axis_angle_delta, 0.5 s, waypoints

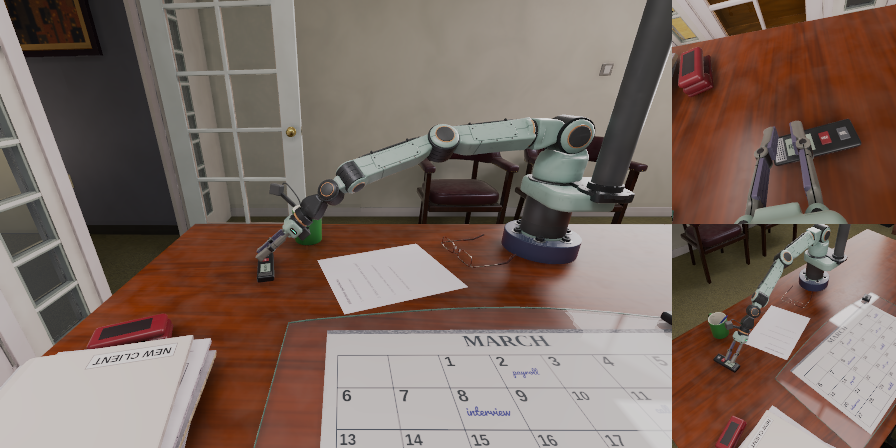R 683 147 64, 76 16 -63, 21 -98 0, 16. Camera 482 758 397, 6 -92 -40, -100 -5 -2

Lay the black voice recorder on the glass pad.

position: -0.1 -0.3 -3.4; rotation: 0.02 -0.02 1.00 1.3
